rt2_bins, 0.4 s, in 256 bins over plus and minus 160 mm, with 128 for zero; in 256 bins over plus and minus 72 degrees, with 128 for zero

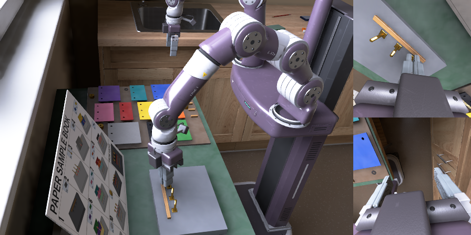R 335 -415 940, 0 0 -100, 0 -100 0, 94. L 472 305 856, -9 9 -99, 52 -84 -12, 5. Base. Camera 623 941 1555, -20 -79 -59, -98 19 8

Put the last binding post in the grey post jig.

0 128 128 128 128 128 128 0 125 131 127 120 120 129 255 128 128 128
